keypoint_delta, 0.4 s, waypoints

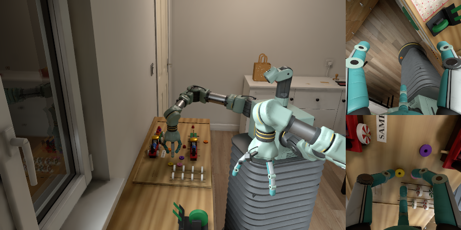R -6 834 1410, 0 100 1, 90 0 -44, 42, tips 0 -28 146, 25 14 146, -25 15 146. L 296 566 794, 0 100 0, -96 0 29, 142, tips 0 82 147, 71 -41 147, -71 -41 147. Base. Camera 1697, 0 39 92, 100 0 0

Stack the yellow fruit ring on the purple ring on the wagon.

R490546481495500502502500495t500500500i500500500m500500500 L501500500 B500500500
